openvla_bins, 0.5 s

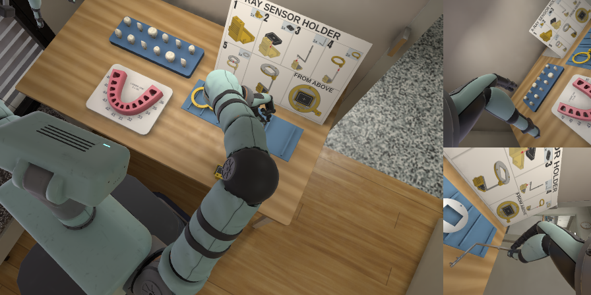R 125 -77 853, 33 68 65, 79 -58 20, 0, tips 13 33 104, 14 46 105, 5 37 57. L -411 -339 750, 0 31 95, -65 72 -24, 81, tips 13 10 103, 18 -89 104, 3 -90 105. Base. Camera 961, 0 -31 -95

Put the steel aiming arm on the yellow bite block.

107 163 111 123 149 197 1 128 128 128 128 128 128 128 128 128 128 128 128 128 128 128 255 128 128 128 128 128 128 128 128 128 128 128 128
